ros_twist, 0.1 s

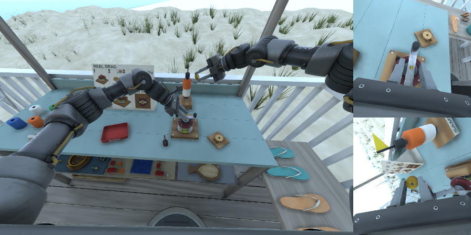R 724 -107 281, 31 75 -58, -35 -47 -81, 26. L 582 -41 133, -4 -71 -71, -100 5 0, 33. Base. Camera 131 1 576, 70 1 -72, 2 -100 0

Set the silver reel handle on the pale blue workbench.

right_twist: {linear: {x: 0.000, y: 0.000, z: 0.000}, angular: {x: 0.00, y: 0.00, z: 0.00}}
right_gripper: {position: 0.014}
left_twist: {linear: {x: 0.000, y: 0.007, z: -0.008}, angular: {x: 0.00, y: 0.00, z: 0.00}}
left_gripper: {position: 0.033}
cmd_vel: {linear: {x: 0.000, y: 0.000}, angular: {z: 0.00}}
